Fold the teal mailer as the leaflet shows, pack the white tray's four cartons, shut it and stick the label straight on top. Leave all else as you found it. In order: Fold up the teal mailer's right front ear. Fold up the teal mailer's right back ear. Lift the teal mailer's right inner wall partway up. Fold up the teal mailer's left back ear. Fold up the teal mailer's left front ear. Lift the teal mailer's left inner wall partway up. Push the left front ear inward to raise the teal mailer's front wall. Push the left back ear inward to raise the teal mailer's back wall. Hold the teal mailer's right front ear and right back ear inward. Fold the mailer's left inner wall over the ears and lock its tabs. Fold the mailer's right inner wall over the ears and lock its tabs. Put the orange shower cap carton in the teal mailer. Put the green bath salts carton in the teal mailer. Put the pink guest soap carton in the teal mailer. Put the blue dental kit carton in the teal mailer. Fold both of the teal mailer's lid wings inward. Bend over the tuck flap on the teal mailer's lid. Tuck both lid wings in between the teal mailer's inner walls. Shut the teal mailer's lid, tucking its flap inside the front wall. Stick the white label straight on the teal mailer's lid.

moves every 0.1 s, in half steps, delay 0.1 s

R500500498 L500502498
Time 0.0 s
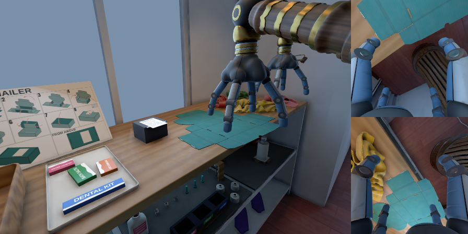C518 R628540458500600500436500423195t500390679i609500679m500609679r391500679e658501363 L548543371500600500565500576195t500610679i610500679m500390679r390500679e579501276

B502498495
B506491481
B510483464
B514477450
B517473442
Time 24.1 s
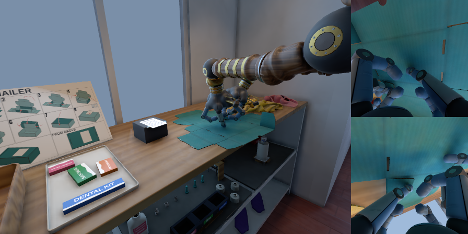C518 R560572467445584501416445501014t500501678i534500632m500534632r466500632e663497387 L553574436524596517466525409013t500499678i534500632m500466632r466500632e572497327

R542428516t500499501
R563434520t500499500
R581456522
R595482519499500502500 Lt500521509
R600504515499500504500
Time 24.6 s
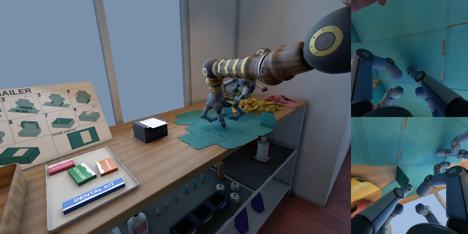C518 R573555472445584502416445501015t500500679i534500632m500534632r466500632e669499384 L553574436524596517466525409013t500498678i534500632m500466632r466500632e572497327

R602522509499500504500
R601528506499500504500
R601528506499500504500 Lt500521509
R598528507499498504500
R597532506499500504500
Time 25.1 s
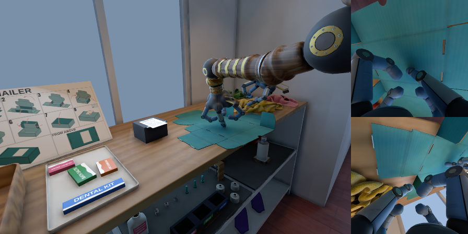C518 R601559475442581502419442501015t500499679i534500632m500534632r466500632e679502376 L553574436524596517466525409013t500499678i534500632m500466632r466500632e572497327

R591540507499500504500
R580550505499500504500 Lt500520509
R548558503
R516560498
R489538491
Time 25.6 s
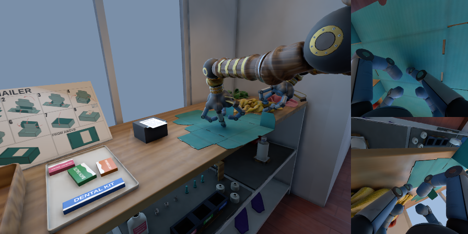C518 R623571476438578501422438501015t500499679i534500632m500534632r466500632e683502374 L553574436524596517466525409014t500499678i534500632m500466632r466500632e572497327

R478512486 Lt500519509
R484502487t500500501
hold
Rt500501500 Lt500519508
Rt500499500
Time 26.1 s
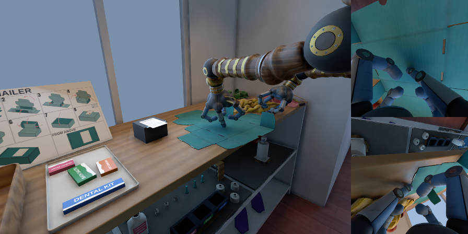C518 R622575475438579502421438501014t500500679i534500632m500534632r466500632e683502373 L553574436524596517466525409013t500499678i534500632m500466632r466500632e572497327

R491504492
R491490492
R489474491 Lt500518508
R486462488t500502499 Lt500517508
R479458484t500504498 Lt500516508
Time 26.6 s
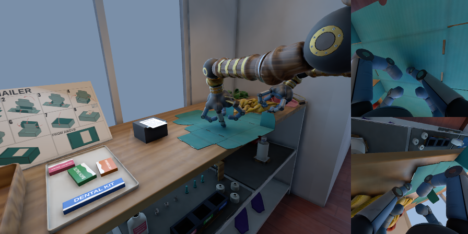C518 R621573475439579502421439501018t500497680i534500632m500534632r466500632e683502372 L553574436524596517466525409014t500500678i534500632m500466632r466500632e572497327

R469460478t500505497
R464464474t500506497
R466476475
R478488486
R510498499
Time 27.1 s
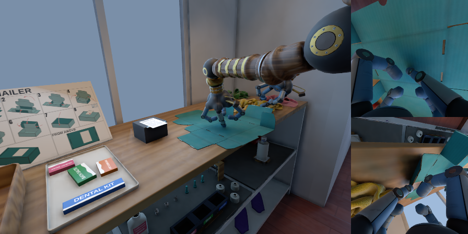C518 R616562470439579502421439501011t500503677i534500632m500534632r466500632e685502369 L553574436524596517466525409013t500498678i534500632m500466632r466500632e572497327

R544508510t500498501 Lt500518508
R565528502t500498501
R569546490t500498501 Lt500519508
R546560477
R520562473
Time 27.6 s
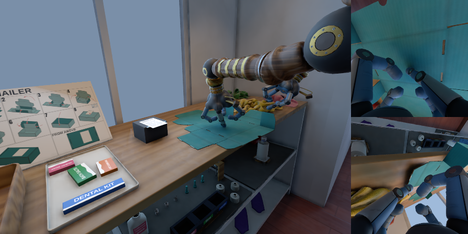C518 R627567470438579501421438501014t500501678i534500632m500534632r466500632e686503367 L553574436524596517466525409013t500499678i534500632m500466632r466500632e572497327

R506540483
Lt500517508
Lt500516508
hold
R496498502
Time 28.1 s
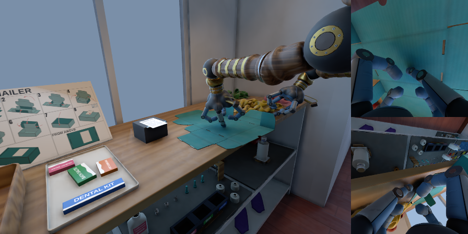C518 R630575467438579501421438501014t500500679i534500632m500534632r466500632e688503364 L553574436524596517466525409013t500499678i534500632m500466632r466500632e572497327

R482484520 Lt500517508
R468470539 Lt500518508
R463476538
R466490526
R476498508 Lt500517508
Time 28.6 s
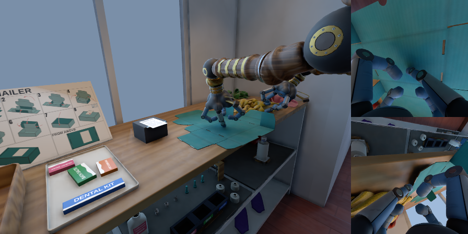C518 R623570474438579501421438501014t500500679i534500632m500534632r466500632e685502370 L553574436524596517466525409013t500499678i534500632m500466632r466500632e572497327

R481498492 Lt500515508
R483486486
R479472484
R473472480
R469476478 Lt500516507
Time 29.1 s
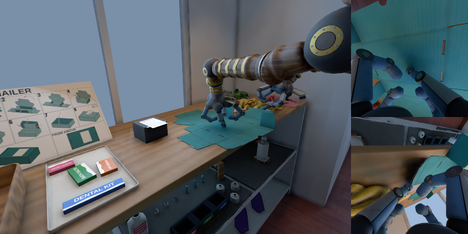C518 R619565473439579502421439502015t500500679i534500632m500534632r466500632e684502370 L553574436524596517466525409013t500499678i534500632m500466632r466500632e572497327

R463484473
R460492474
R468500479t500495503
R489504491t500494503
R533502512t500497502 Lt500516508
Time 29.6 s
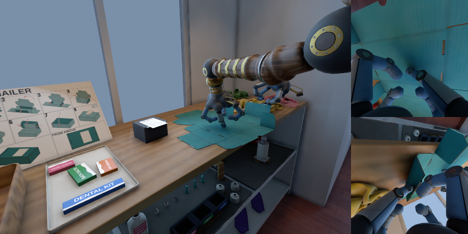C518 R611561467439579501421439501015t500500679i534500632m500534632r466500632e685503367 L552574436524596517466525409013t500498677i534500632m500466632r466500632e572497327

R569504526 Lt500515508
R582524513
R578548491t500501499 Lt500516507
R550564478t500502499
R522566474t500502499 Lt500517508
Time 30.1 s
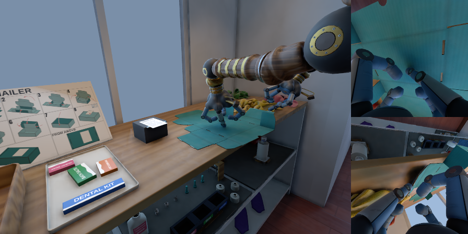C518 R629568469438578501422438501016t500498680i534500632m500534632r466500632e686503366 L553574436524596517466525409012t500498677i534500632m500466632r466500632e572497327

R505542482 Lt500515508
R500514493 Lt500516508
Lt500517508
Lt500518508
R496502495
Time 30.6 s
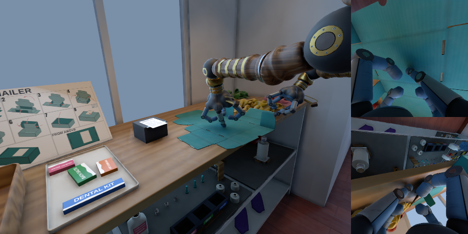C518 R630575466438579501421438501015t500500679i534500632m500534632r466500632e688503364 L553574436524596517466525409012t500498678i534500632m500466632r466500632e572497327

R471500479499502497500 Lt500519508
R446496462501504496500
R439480458502508494500
R441462459500510493500
R449450464499510494500t500499500 Lt500517508
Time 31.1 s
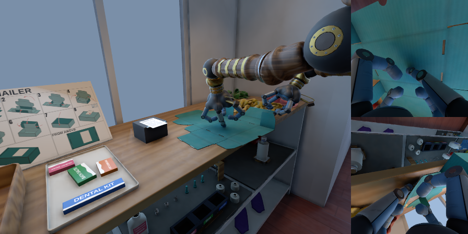C518 R619572459442581504419442505015t500500679i534500632m500534632r466500632e690503358 L553574436524596517466525409013t500499678i534500632m500466632r466500632e572497327

R453444469499508497500t500498500 Lt500516508
R458448470t500500499
R458456470t500503498 Lt500517508
R456468469497498501500t500502499
R463472476t500502499 Lt500518508
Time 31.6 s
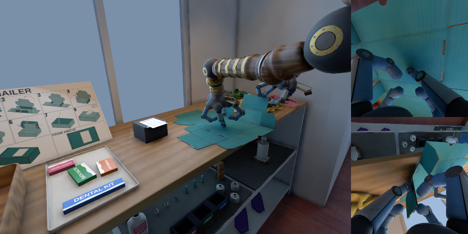C518 R608557451444583507418444509018t500497680i534500632m501535632r466500632e692502353 L553574436524596517466525409013t500499678i534500632m500466632r466500632e572497327

R479454496t500502499m499499499
R495430518t500503499
R504412531t500503499
R498414529498498499500t500504499 L503514495
R458444509495496492500 L503482495
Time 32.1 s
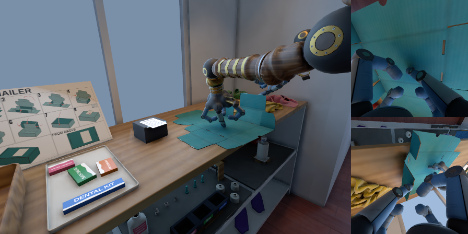C518 R604539453445583507418444509016t500499679i534500632m500534632r466500632e690503357 L553574436524596517466525409013t500499678i534500632m500466632r466500632e572497327

R420480484492494487500t500502499 L500450493498498499500
R403498470491492485500t500498501 L479446489506490502500t500505502
R405508467492492483500t500498501 L457462482514480504500t500488495
R419538474492492483500t500499500 L447486479518474505500t500485494
R435568482490492482500 L442502479521472504500t500488495
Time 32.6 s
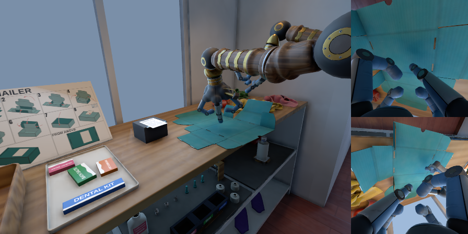C518 R582536448456590497410456508015t500500679i534500632m500534632r466500632e678502371 L546564434519595526476530408023t500508683i534500632m500466632r466500632e573499321

R446584488490492482500 L439508480520470506500t500495497
R452590493489494483500 L439510480520470506500t500499499
R458594492491494485500 L441510481522470507500t500500499
R464592493493494486500 L440508478522470507500
R480582494497496491500 L442508479522470507500
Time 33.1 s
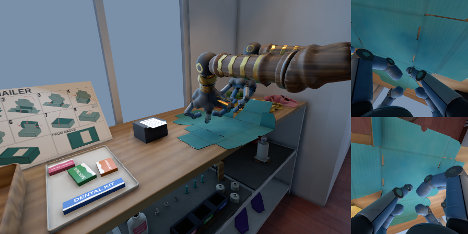C518 R568561445473595485404474505015t500500679i534500632m500534632r466500632e665498383 L529565429504588547500547412015t500500679i534500632m500466632r466500632e578502308

R495570497 L441512481522470507500
R503550499 L436520485519474508500
R504530501 L434532491516478505500
R502524501 L443544499509486504500
R503526499 L456546505
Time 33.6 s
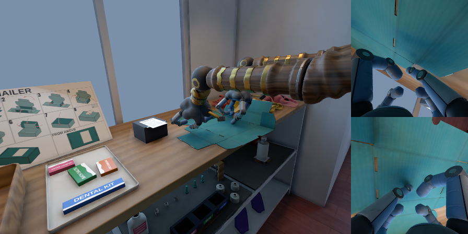C518 R566574444476596484403476504012t500503677i534500632m500534632r466500632e660497387 L510571426488579560517561423015t500500678i534500632m500466632r466500632e581503301

R501522498t500495503 L475530505
Rt500492505 L493510503
L510502507t500499500
Rt500489507 L518502512
L515502510t500500501
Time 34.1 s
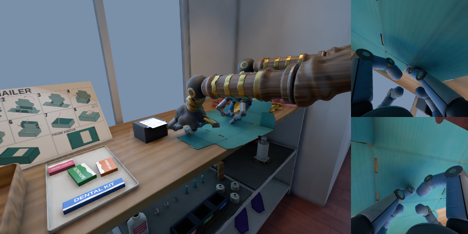C518 R566576445475596484403476504006t500509674i534500632m500534632r466500632e661497387 L507576428487579560517562423013t500499678i534500632m500466632r466500632e578502304

Rt500488507 Lt500501501
Rt500485508
Rt500485508 Lt500500499
Rt500484508 Lt500502501
R501520496t500483508 L508502503
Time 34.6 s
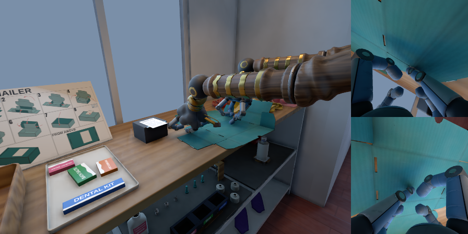C518 R566575445475596485403475504006t500508675i534500632m500534632r466500632e661497387 L508576429486579560517562423013t500499678i534500632m500466632r466500632e578502304

Rt500482508 L509500504t500502501
Rt500481509 L511488505
R502520497t500478511 L513472506
R502520497 L519462508
Rt500477512 L526460512t500499499
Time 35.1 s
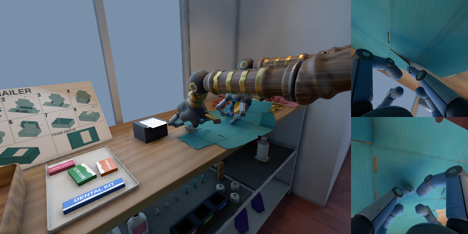C518 R566576445475596485403475504009t500506674i534500632m500534632r466500632e661497387 L508571429485579560517562423016t500502679i534500632m500466632r466500632e579502303

Rt500477512 L533462519
Rt500476512 L540468523
Rt500476512 L542476527t500501501
Rt500475512 L544486528t500501501
Rt500475513 L528496519
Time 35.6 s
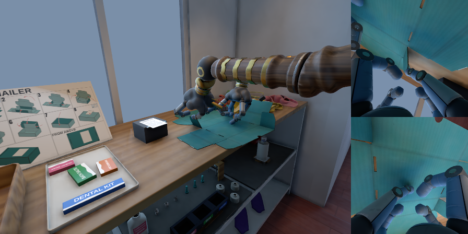C518 R566575445475596485403475504010t500505675i534500632m500534632r466500632e661497387 L517561434486579560517562423010t500495676i534500632m500466632r466500632e580502303

Rt500474513 Lt500507504
Lt500506503
Rt500473513 Lt500504502
Rt500471512
Rt500472512 L502502501t500501501
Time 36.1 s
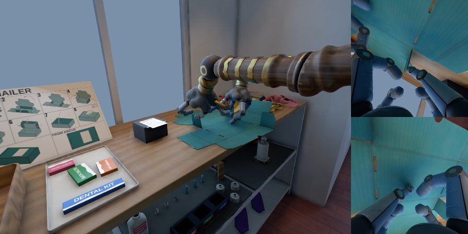C518 R566575445474595485403475504009t500505676i534500632m500534632r466500632e661497387 L519561435486579560517562423016t500502680i534500632m500466632r466500632e580502303

Rt500471512 L501502503500502500500
Rt500470513 L507500507498514499500t500499500
R505522496 L511500512497526501500t500498499
R508520495t500470514 L513502516494532501500
R508522495t500469514 L517502518494534501500
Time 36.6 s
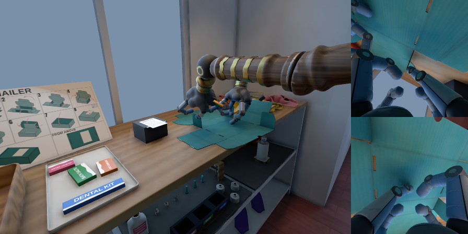C518 R565575445474595485403475504012t500502676i534500632m500534632r466500632e660497387 L521561437494580560506561421016t500502680i534500632m500466632r466500632e579502305

L521502519496534499500t500499499
Rt500472512 L526508519496534499500t500498499
Rt500471512 L527512520494536501500
L531516522493536500500
Rt500473512 L535530523494530498500
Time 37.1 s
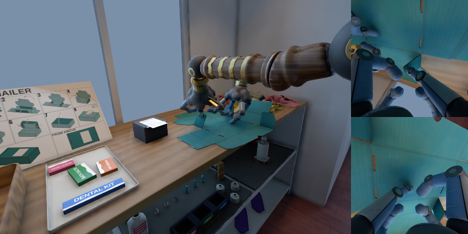C518 R565575445474595485403475504012t500503676i534500632m500534632r466500632e660497387 L528563443513583555478556420014t500500679i534500632m500466632r466500632e573500314

L535540523496524499500
L528544519
L520542513500504500500
L511528505
L503504499
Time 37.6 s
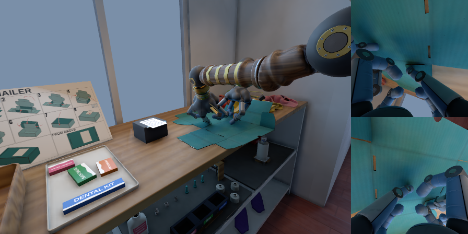C518 R565575445474595485403475504011t500503676i534500632m500534632r466500632e660497387 L535573448522584550467555423012t500498678i534500632m500466632r466500632e570498322

L493468493t500503501
L481434485t500503501
L468422469
Rt500473512 L458430451
L460454429501500498500
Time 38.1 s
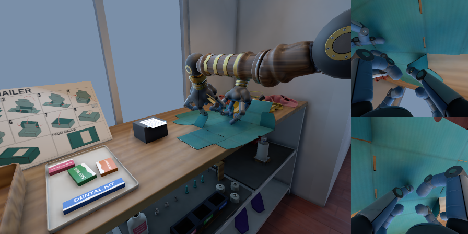C518 R565575445474595485403475504011t500503676i534500632m500534632r466500632e661497387 L530559442521584550467555423015t500501679i534500632m500466632r466500632e570499319

L473480410502500497500t500499500
L491506401504500498500
L507522397504500498500
L515528397504500498500
Rt500472512 L515528397504500498500
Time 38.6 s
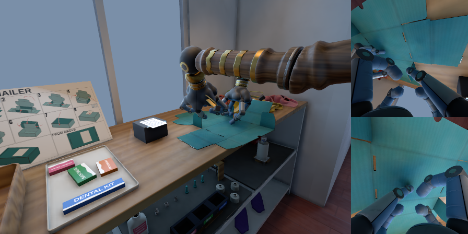C518 R565575445474595485403475504011t500504677i534500632m500534632r466500632e661497387 L527557417522582553468557425014t500500679i534500632m500466632r466500632e578502303

L515528397504500498500
Rt500471512 L515530400504500498500
L515538404504500498500
Rt500470512 L512548415504500498500
Rt500471512 L508560448
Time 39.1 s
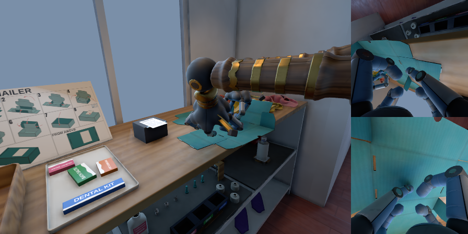C518 R565575445474595485403475504012t500503676i534500632m500534632r466500632e660497387 L531566389523579556469561427014t500500679i534500632m500466632r466500632e592502284

L505564484
Rt500470513 L514542504
L521514511
Rt500471513 L516502508
Rt500472513 L508502503t500502501
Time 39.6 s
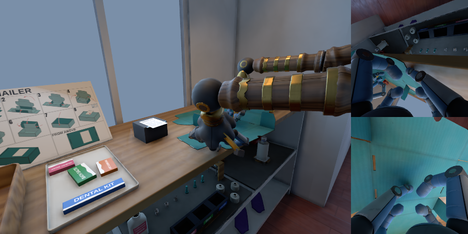C518 R565575445474595485403475504013t500502676i534500632m500534632r466500632e660497387 L534576386524579557469562428013t500498678i534500632m500466632r466500632e595501281

Rt500473512
Rt500476511 Lt500503501
Rt500480510 L502502501
Rt500481510 L505502503t500503502
R508524495t500482510 L508502505
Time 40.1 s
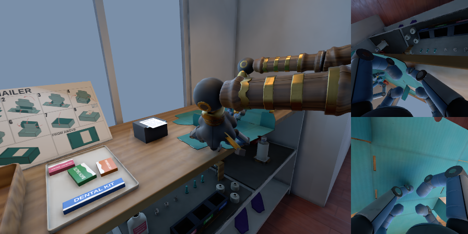C518 R565575445475595485403475504011t500504676i534500632m500534632r466500632e660497387 L534576387524579557469562428014t500499678i534500632m500466632r466500632e595501280

Rt500480510
Rt500478511
Rt500476511 Lt500502501
Lt500503501
Rt500475511
Rt500476511 L507506504
R505524496t500479511 L508502505
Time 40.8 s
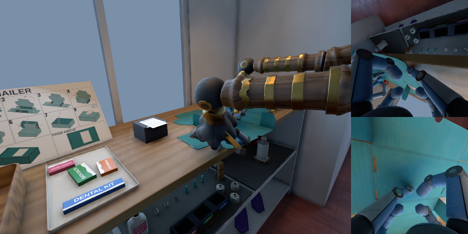C518 R566575445475596485403475504010t500505675i534500632m500534632r466500632e661497387 L535576387523579557469562427014t500500679i534500632m500466632r466500632e595501280

Rt500480511 L510490507
Rt500481511 L513476506
Rt500477511 L514464507
Rt500477511 L520458510
Rt500478510 L528460519t500497499
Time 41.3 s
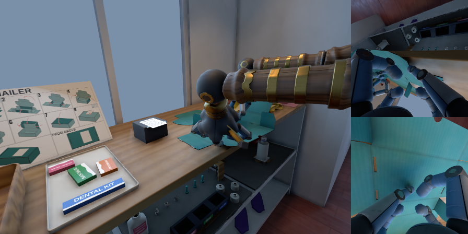C518 R566575445475596485403475504008t500506675i534500632m500534632r466500632e661497387 L536570388523579557469561427019t500505681i534500632m500466632r466500632e596501279

Rt500474512 L535466523t500496498
Rt500473512 L543476526t500495498
L544488528
Rt500473512 L529498521
Lt500502501
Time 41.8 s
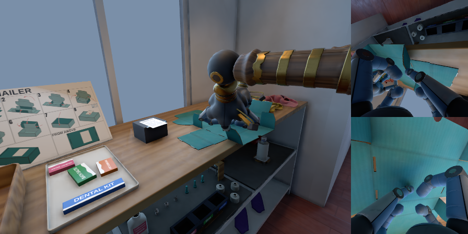C518 R566575445474595485403475504010t500505675i534500632m500534632r466500632e660497387 L545561393523579557469561427010t500496677i534500632m500466632r466500632e598500277

Rt500475512 Lt500501500
Rt500474512 Lt500501500
Rt500476512 Lt500502501
Rt500474512
Rt500475512
